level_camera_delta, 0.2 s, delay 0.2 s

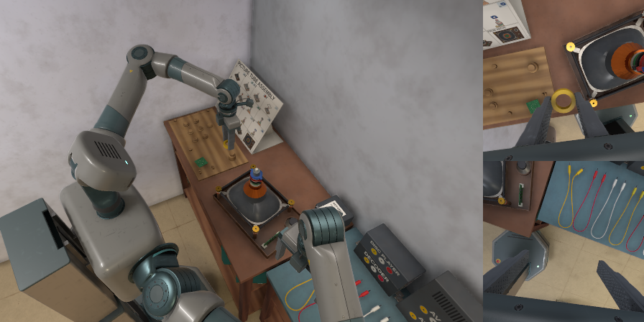R 161 766 269, 0 100 0, 63 0 -78, 128. L -38 893 861, -1 100 0, 41 1 -91, 43. Base. Camera 1144, 1 76 65, 100 -2 0

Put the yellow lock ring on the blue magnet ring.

R500500499500500500500 L564459415499500500492 B500500500
